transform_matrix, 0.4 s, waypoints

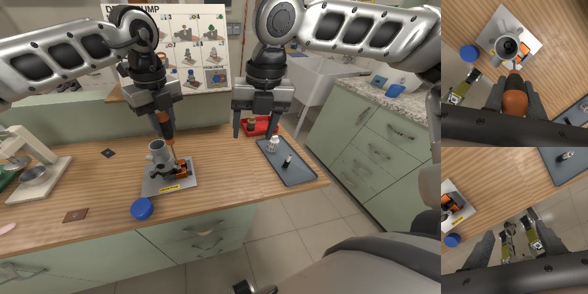R 353 -196 251, 0 1 -100, -41 -91 -1, 68. L 467 1 235, 3 1 -100, 41 -91 1, 29. Base. Head -20 44. Camera 117 -28 473, 68 -25 -69, -34 -94 0
right matrix: 0.911 -0.413 0.002 0.353 -0.413 -0.911 0.008 -0.196 -0.001 -0.008 -1.000 0.251; gripper: 0.068
left matrix: 0.913 0.408 0.030 0.467 0.408 -0.913 0.006 0.001 0.030 0.007 -1.000 0.235; gripper: 0.029
base: 0.000 0.000 0.000
head: -0.350 0.767

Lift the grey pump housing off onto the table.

right matrix: 0.915 -0.404 0.002 0.354 -0.404 -0.915 0.000 -0.195 0.001 -0.001 -1.000 0.251
left matrix: 0.915 -0.404 0.028 0.468 -0.403 -0.915 -0.011 0.000 0.030 -0.001 -1.000 0.232; gripper: 0.000
head: -0.348 0.766
